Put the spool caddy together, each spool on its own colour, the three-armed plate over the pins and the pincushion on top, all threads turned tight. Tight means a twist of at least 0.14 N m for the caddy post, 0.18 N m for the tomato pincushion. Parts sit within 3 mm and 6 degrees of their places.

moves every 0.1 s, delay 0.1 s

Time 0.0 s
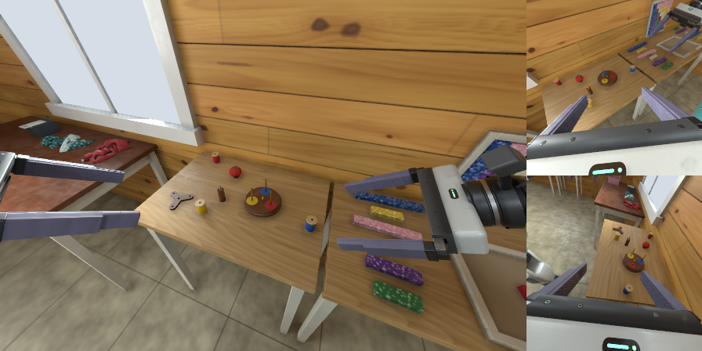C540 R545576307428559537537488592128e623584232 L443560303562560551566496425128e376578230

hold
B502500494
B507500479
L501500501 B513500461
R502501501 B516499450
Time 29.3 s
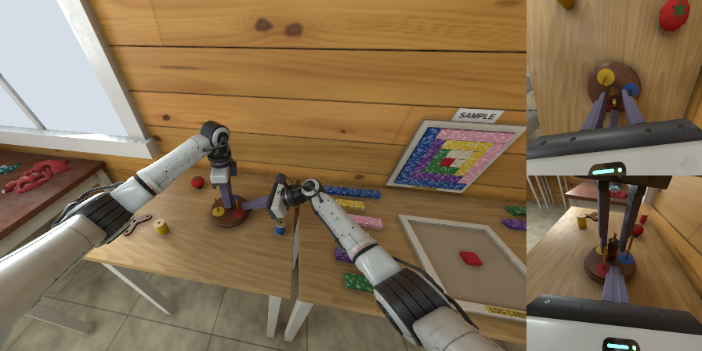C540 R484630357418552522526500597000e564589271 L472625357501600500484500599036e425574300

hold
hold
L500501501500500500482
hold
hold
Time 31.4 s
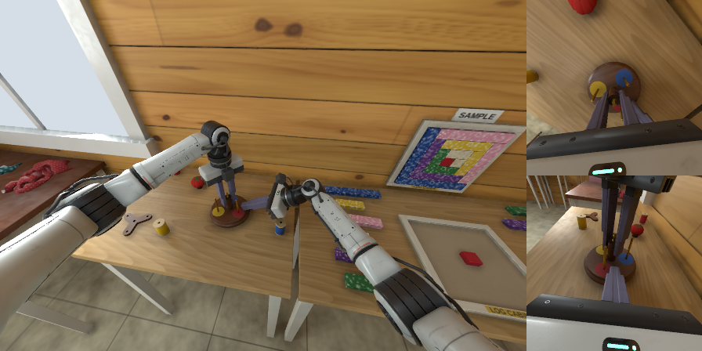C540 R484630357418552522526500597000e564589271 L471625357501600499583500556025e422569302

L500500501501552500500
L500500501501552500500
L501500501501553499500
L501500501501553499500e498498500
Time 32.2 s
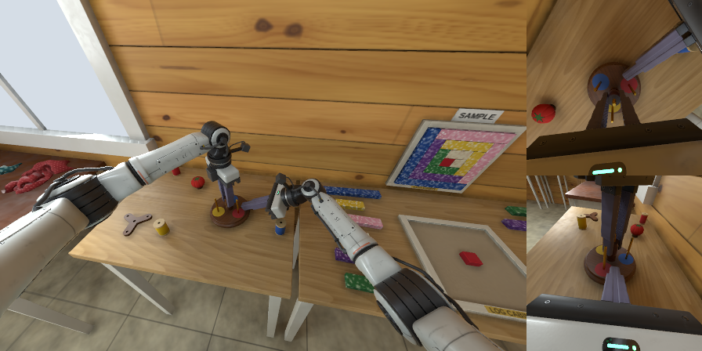C540 R484631357418552522526500597000e564589271 L471625357500600500556500417025e419564303

L502501501501543499500
L502500501501534500500
L502500500501525500500
L501500500500516500500
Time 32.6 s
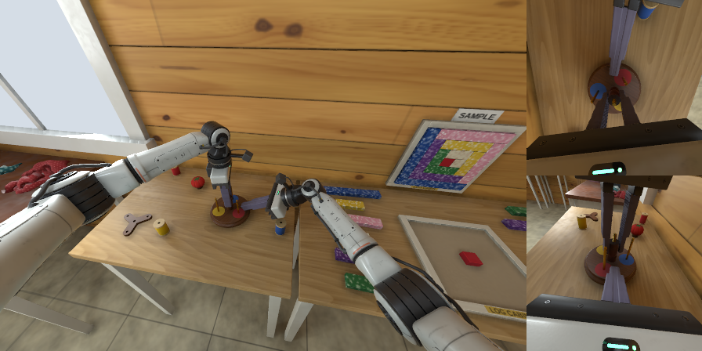C540 R484631357418552522526500597000e564589271 L471625357501600501502501400025e419562303

L499500499500510500500
L500500499500505500500
hold
L500500499500501500500
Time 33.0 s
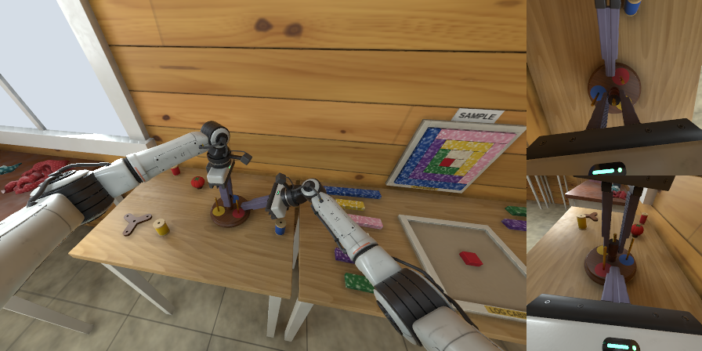C540 R484631357418552522526500597000e564589271 L471625357501600501490501401025e418562303

hold
hold
hold
L500500499500501500500
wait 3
L500500499500501501500
hold
hold
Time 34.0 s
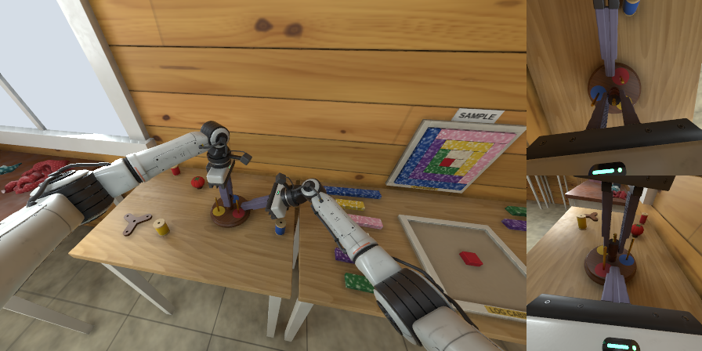C540 R484631357418552522526500597000e564589271 L471625357501600501488501401025e418562303

L500501499500500500514
hold
hold
hold
hold
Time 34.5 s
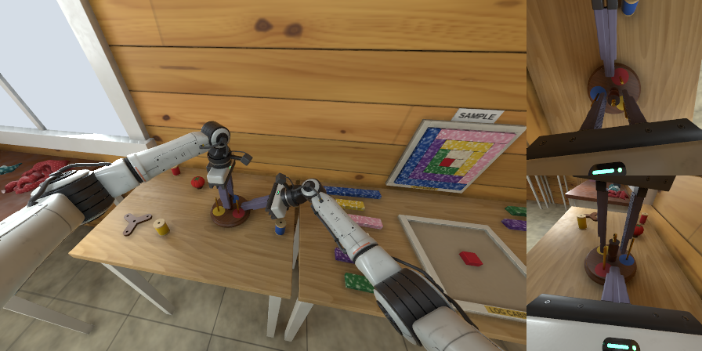C540 R484631357418552522526500597000e564589271 L472625357501600501488501401039e418562303

hold
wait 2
R509498497499500497500 L500488501502495498500
R518490496498500494500 L500476502504489496500
R527478499498500492500 L496470505505485494500
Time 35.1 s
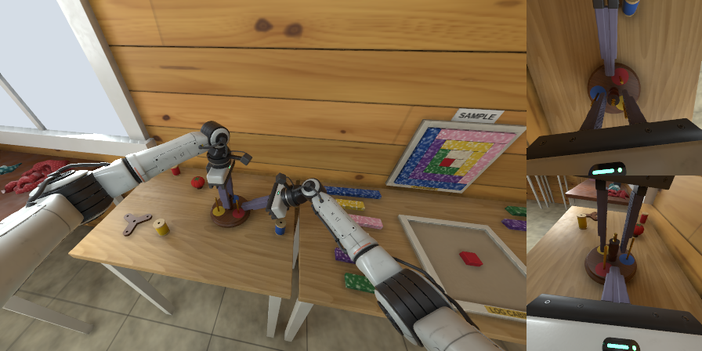C540 R486630356419554522526500597000e566590270 L472623357502600502491502400039e417561303

R534473504497500490500 L491473509506484493503
R540475510497500488500 L483479516506483493500
R541477516497500488500 L476484520506483494505
R539480517497500490500 L473486522506483494500
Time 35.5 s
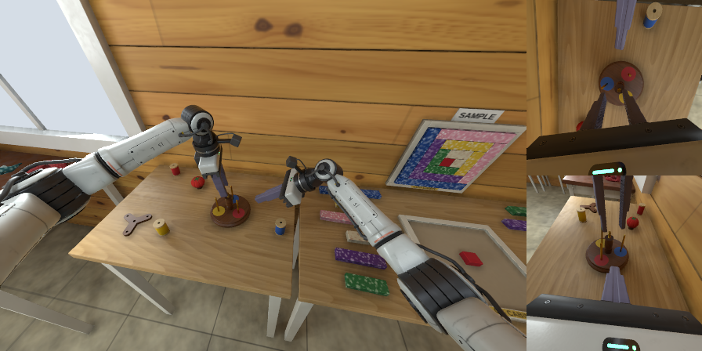C540 R500620358427566520526500596000e575583274 L467612361510599512515511402041e409559300

R533482514497499491500 L472487523506483493500
R524487510498499493500 L471488523506483493500
R514492506499500496500 L470489523506484494503
R507497503 L469490525506484494500
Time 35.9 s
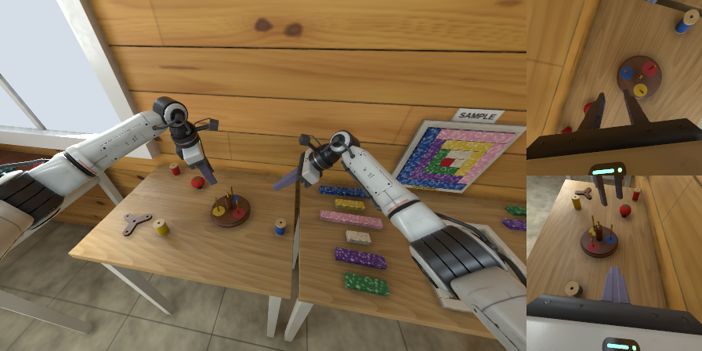C540 R514612364437576517526500597000e576570281 L455606371515596524541516410044e401557296

L467493526506483493500
L465498527506483493500
L465502527506483494503
L469503524506484494500
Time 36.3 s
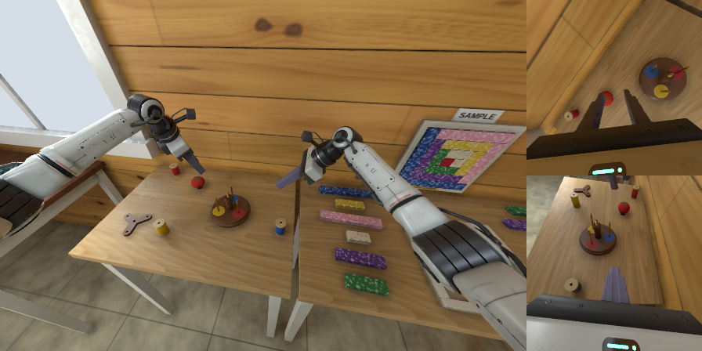C540 R516612365438576517526500597000e577569281 L441603382517592536564518425047e396557292

L473504521506485495500
L475505519507484495500
L476507518507483494504
L476507518507483493500
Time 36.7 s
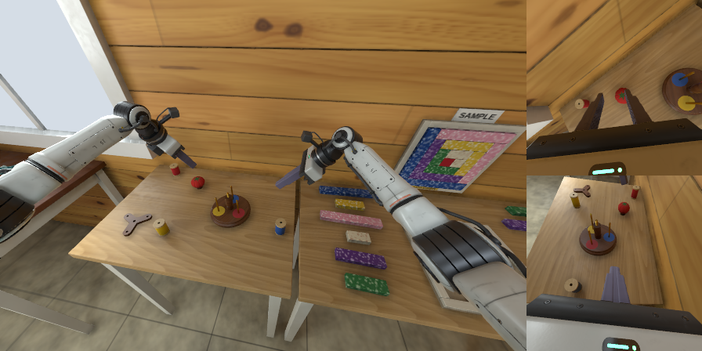C540 R516612365438576517526500597000e577569281 L428605392514586548581517444050e393558289

L475508519506483493500
L474509519506483494500
L475510520506484494506
L474511520507484494500
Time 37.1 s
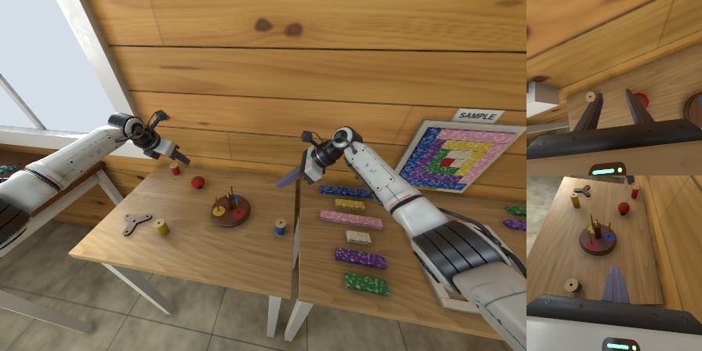C540 R516612365438576517526500597000e577569281 L417608400509580559594512469054e392561287

L472512520507483494500
L471513519506483494500
L473513519506484494500
L480510514505488496500
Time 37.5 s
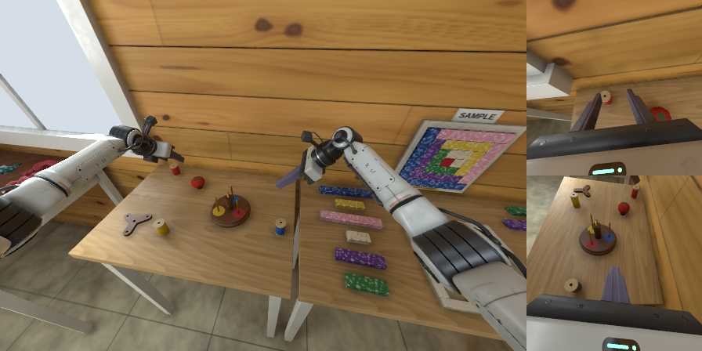C540 R516612365438576517526500597000e577569281 L405614408501574567600505494060e395564288

L487507508503492498500
L493503504
hold
L500500500500500500500
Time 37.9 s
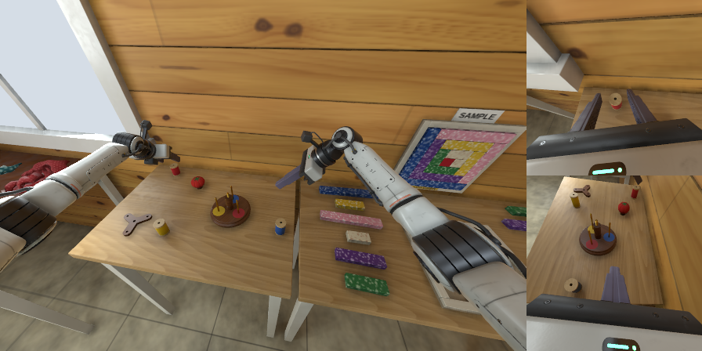C540 R516612365438576517526500597000e577569281 L398617413495571571600500507060e398566290

L500500500
L500500500
L501502501
L500511503
L499521505500500500490
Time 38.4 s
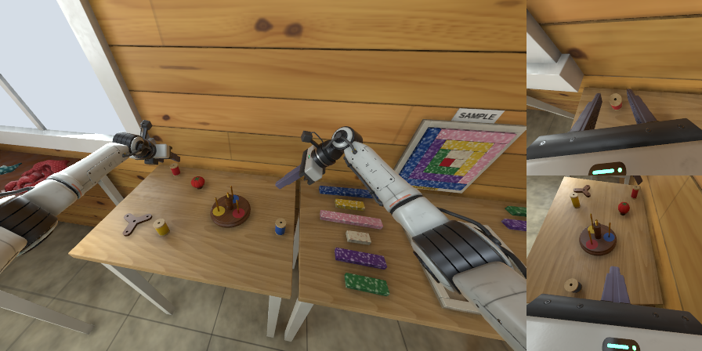C540 R516612365438576517526500597000e577569281 L399617413495571571600500507060e398566290

L499526505
L500525505
L500521504
L500515503
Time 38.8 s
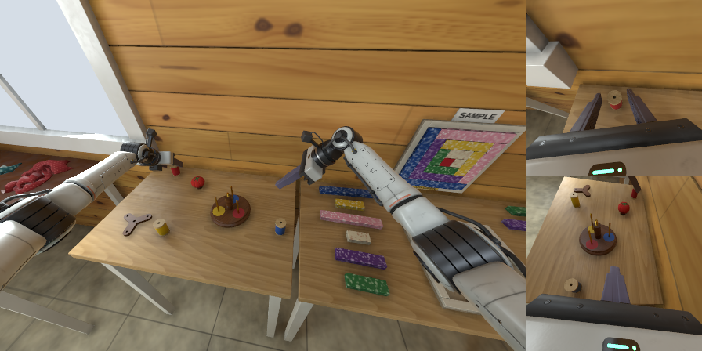C540 R516612365438576517526500597000e577569281 L398627415495571571600500507060e404569293

L499508502
hold
L500500500
L500500500500500500482
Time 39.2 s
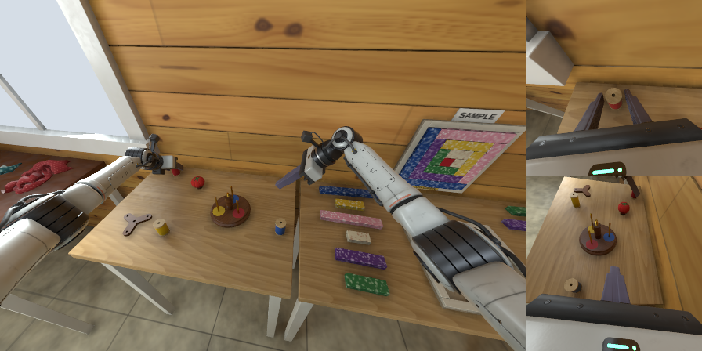C540 R516612365438576517526500597000e577569281 L398631416495571571600500507050e407570295

hold
L500500500500500500495
hold
L500500500500500500495
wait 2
L501488499500496500500
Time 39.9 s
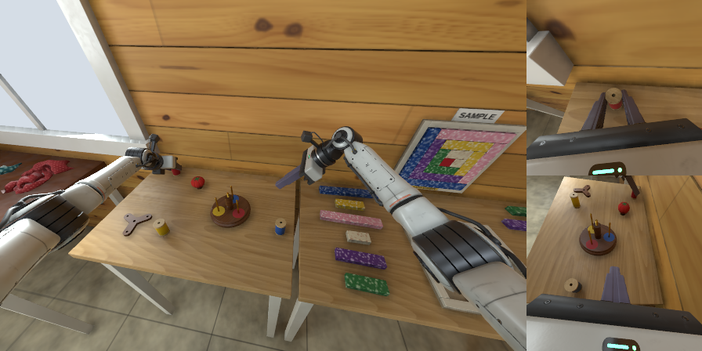C540 R516612365438576517526500597000e577569281 L398631416495571571600500507035e407570295

L504475498500492501500
L511467499500487502500
L519466503499483502500
L530475512499481503500
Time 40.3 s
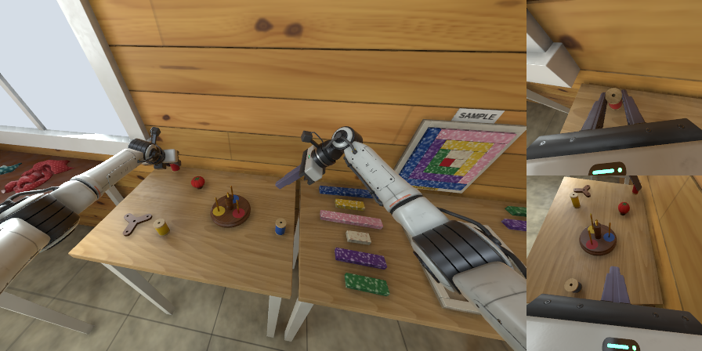C540 R516612365438576517526500597000e577569281 L400623415486570570598501518035e404568294

L538486516500481503500
L545492507500482503500e552484523
L548493493500485502500e536483515
L546492479501491501500e507488505
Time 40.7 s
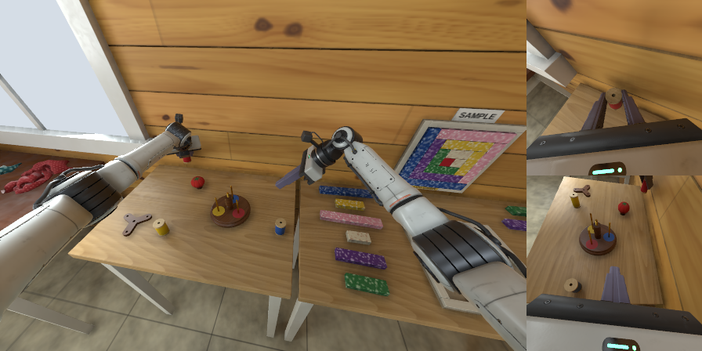C540 R516612365438576517526500597000e577569281 L416615420465570562590505544035e423562304

L544493468500496499500e486494497
L538494461499499498500e479501494
L537492459499501498500e480502493
L535491457500502498500
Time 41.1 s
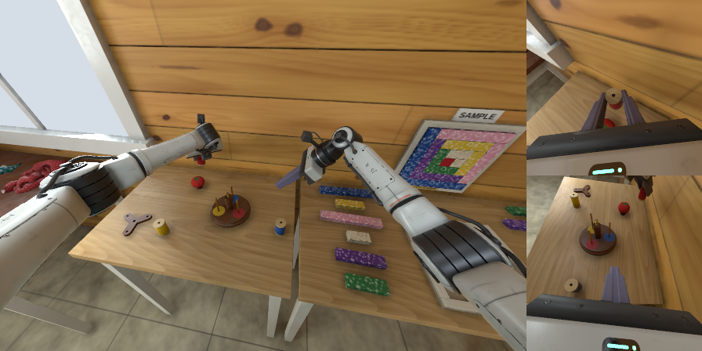C540 R516612365438576517526500597000e577569281 L435611408460569560586505552035e421559305

L533491456
L532491455499501498500
L533490455499502498500e495497499
L533490455e499486503
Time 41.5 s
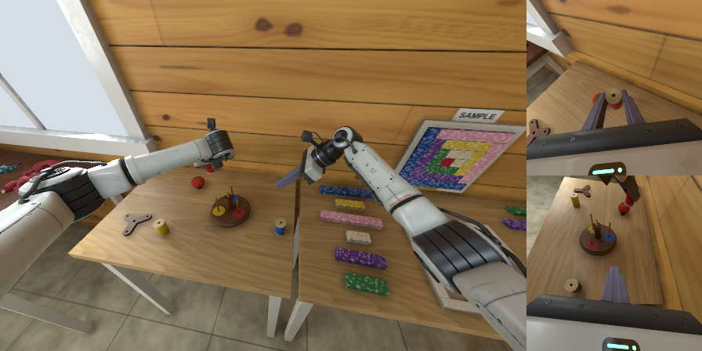C540 R516611365438576517526500597000e577569281 L450607389463569562587503549035e415560302

L532490455499501499500e503478506
L533491455499502498500e508474508
L533493455e514474509
L533499458499501499500e519477509
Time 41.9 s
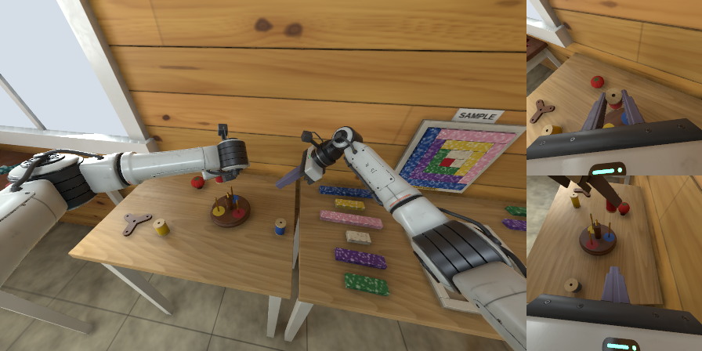C540 R516612365438576517526500597000e577569281 L465602370466570563588501547035e416552304

Re498502500 L532506464499501499500e524478509
L525510475499501499500e521483507
L516509486499501499500e515493504
L508505494
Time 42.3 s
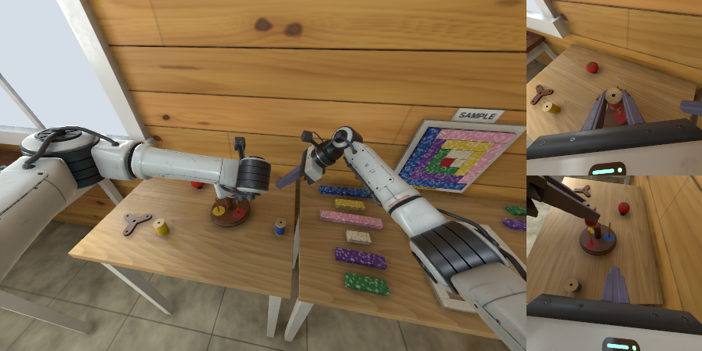C540 R516611365438576517526500597000e576569281 L477604355467570564589500546035e425543308

L503502498
hold
hold
L500503500
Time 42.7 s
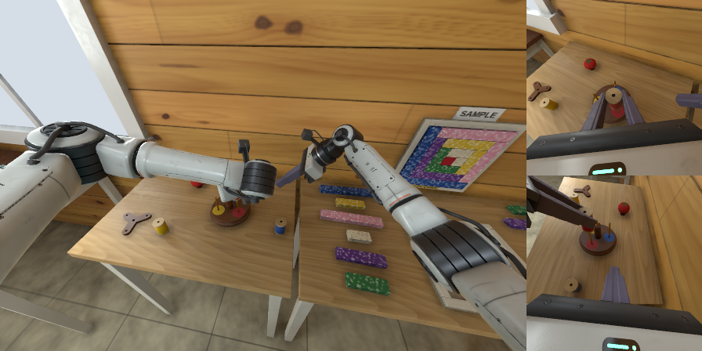C540 R516610365438576517526500597000e576569281 L479604353468571563589500545035e427542309

L500506499
L500509499
L500509500
L500506500
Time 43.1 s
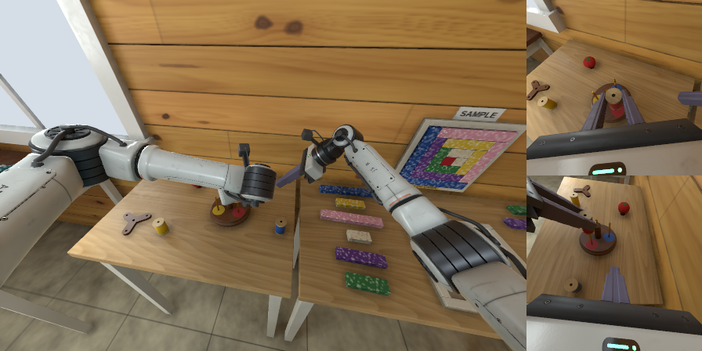C540 R516610365438576517526500597000e576569281 L479607353468571563589500545035e427543309

L500502500
hold
hold
L500513500500500500490
L500527500
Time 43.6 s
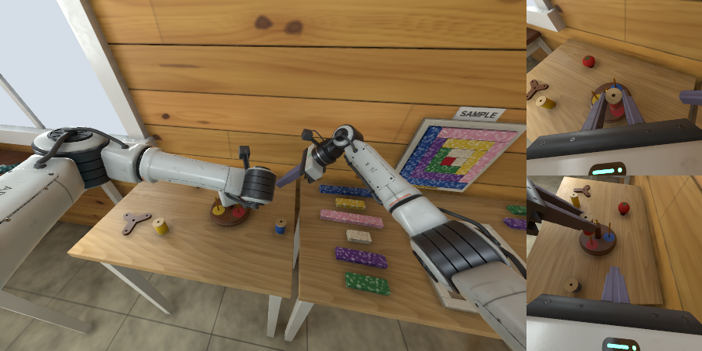C540 R516610365438576517526500597000e576569281 L479608353468571563589500545035e428544309

L500533500
L500531500
L500523500
L500514500500500500510
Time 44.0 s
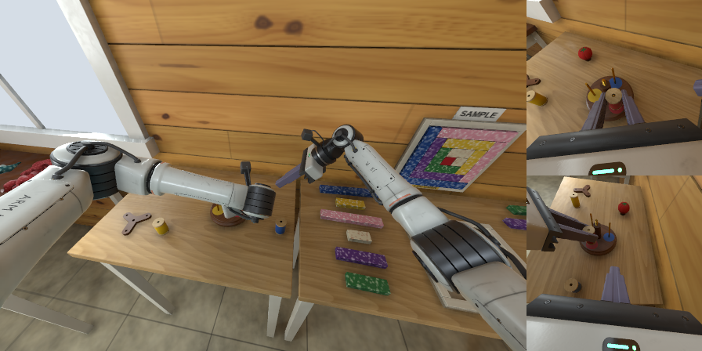C540 R516610365438576517526500597000e576569281 L479620353468571563589500545035e429551308

L500506499
hold
hold
hold
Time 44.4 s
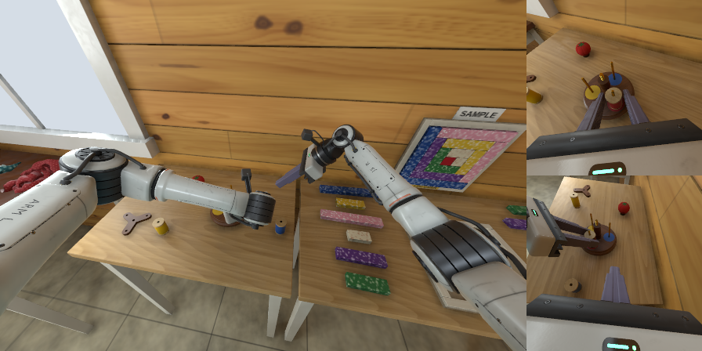C540 R516610365438576517526500597000e576569281 L479624353468570563589500545045e430553308

hold
L503490495499504500500
L507480488498508500500
L512472478497512499503e490481500
L516469469496515499505e490477500
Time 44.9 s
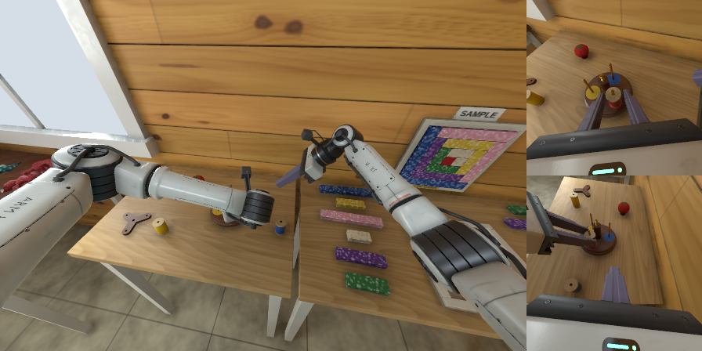C540 R516610365438576517526500597000e576569281 L481620350472571564592500540045e428550308

L519470464496517500500
L522477462496518500508
L528488471496517500500
L534498483496516500507
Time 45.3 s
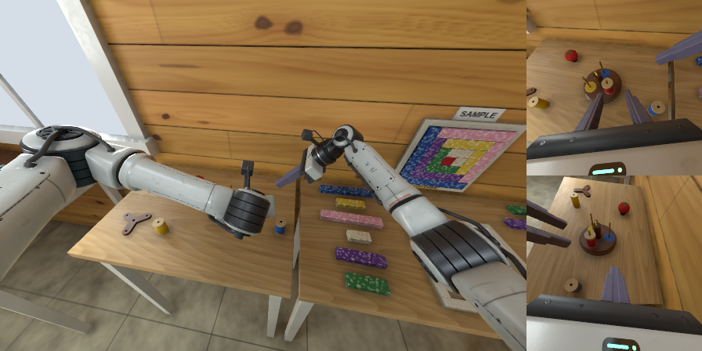C540 R516610365438576517526500597000e576569281 L489608335489575565599501516053e425542308

L537507495496516500500
L537512502496517500500
L538515506496517499500e509502502
Re500500500 L537516509497515499500
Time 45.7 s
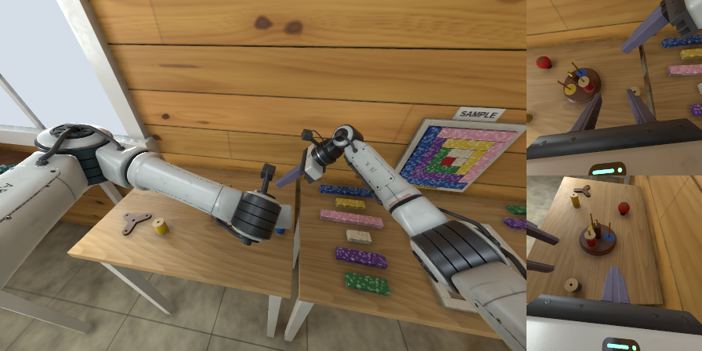C540 R516610365438576517526500597000e576569281 L504610332504579561600502491060e430543309

L528512508498511499500
L517508505499507499500
L507505502
hold
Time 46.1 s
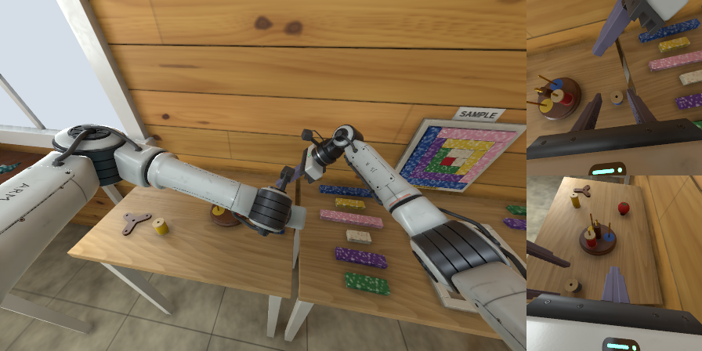C540 R516611365438576517526500597000e576569281 L517615335515581557597500474060e434543310

L500500500
hold
L500502501
L500512502499500500500
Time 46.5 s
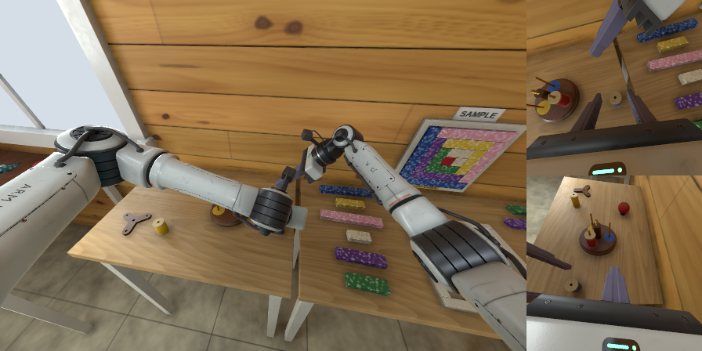C540 R516610365438576517526500597000e576569281 L517615335516581557596500473060e435544310

L501523504499500500490
L501527505
L501525504
L502521503
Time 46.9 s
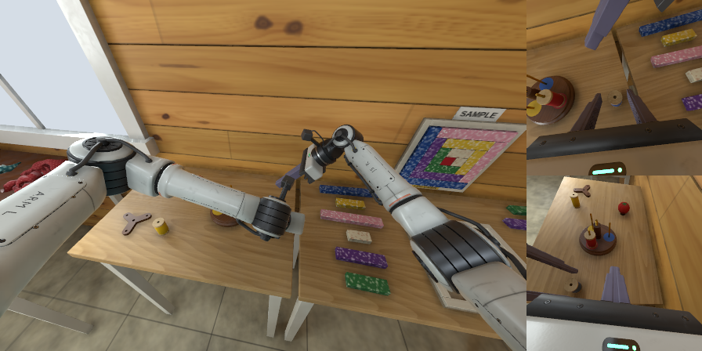C540 R516610365438576517526500597000e576569281 L517625337516581556596500473054e435548309

L501516503
L501509501
hold
hold
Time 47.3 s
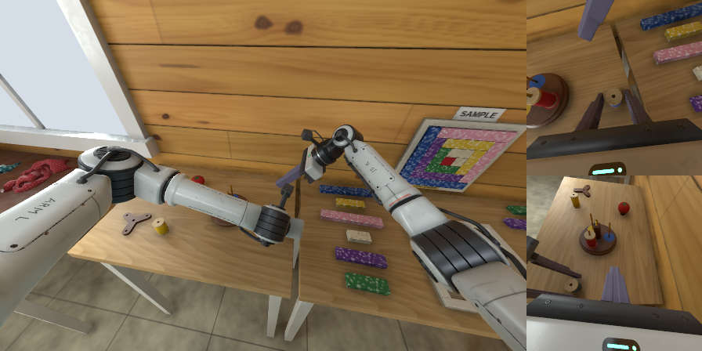C540 R516610365438576517526500597000e576569281 L518631338516581556596500473050e436553309

L499500500500500500482
hold
hold
hold
hold
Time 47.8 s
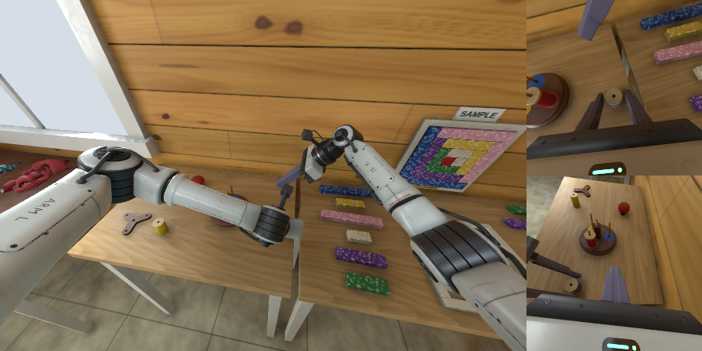C540 R516610365438576517526500597000e576569281 L518631338516581556596500473049e436553309

L500500500500500500496
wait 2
L497489502500500500504
L492477506500499500500
L483470513500498500500
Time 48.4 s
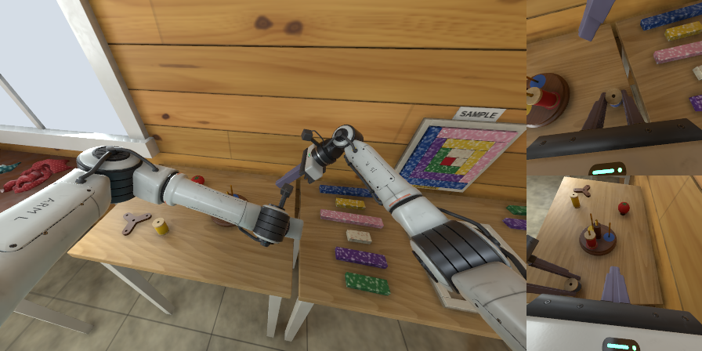C540 R516610365438576517526500597000e576569281 L517629338516581556596500473035e435552309

L473469520500498500500
L466470525500498500500e466476495
Re500500500 L463474527500498500500
L462476528500498500500
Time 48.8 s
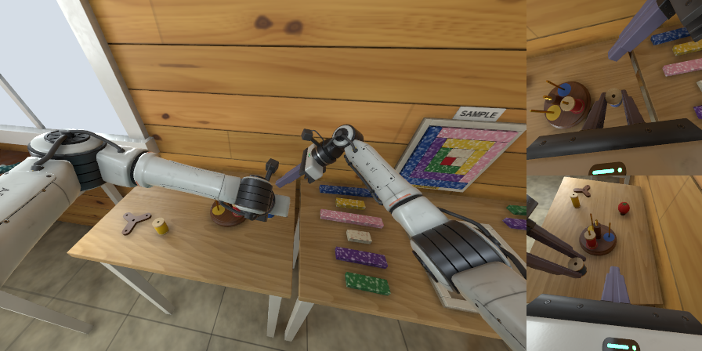C540 R516610365438576517526500597000e576569281 L507615346514581557597499476034e424542308

L461476529500498500500
L460479529500497501500
L461480530
L462488528500498500500
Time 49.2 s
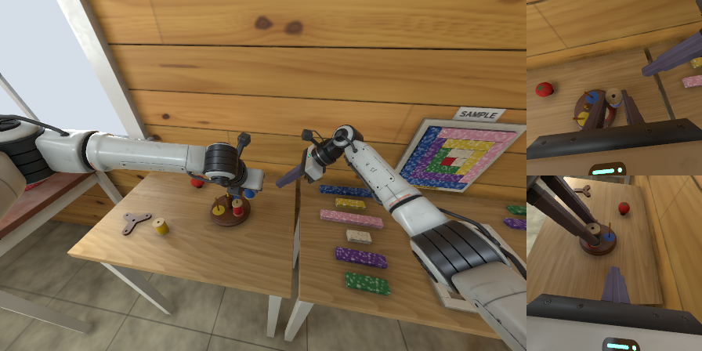C540 R516610365438576517526500597000e576569281 L490606358512581557598500479034e409537302

L465497525500498500500
L474505519501498500500
L485508511
L493505505
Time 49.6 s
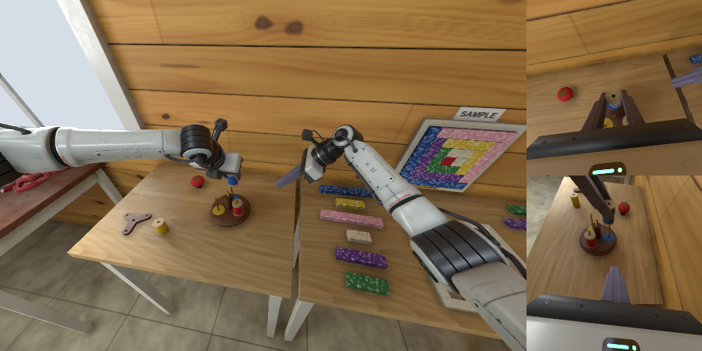C540 R516610365438576517526500597000e576569281 L475604369511581557598499482034e401537297

hold
hold
hold
L501503500499500500500
L501505500
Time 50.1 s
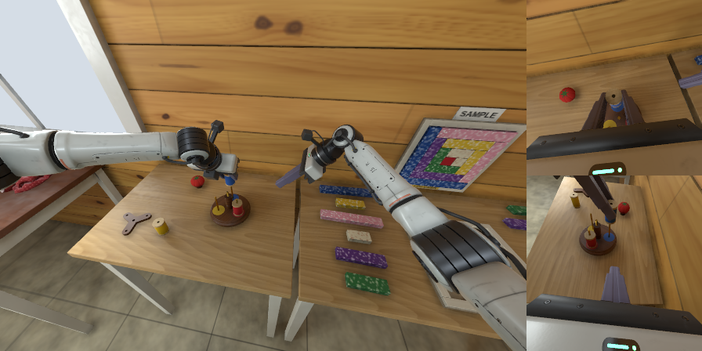C540 R516610365438576517526500597000e576569281 L473605370511581558598500482034e400538297

L500508500
L499509500
L500506500
hold
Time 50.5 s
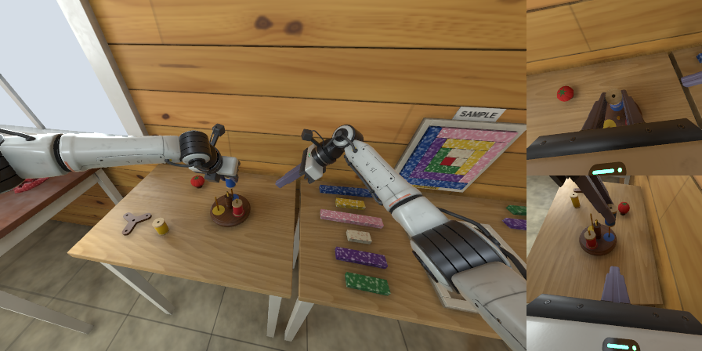C540 R516610365438576517526500597000e576569281 L473608370511581557598500482034e400539297

hold
hold
L500513500500500500490
L500527500e503509502
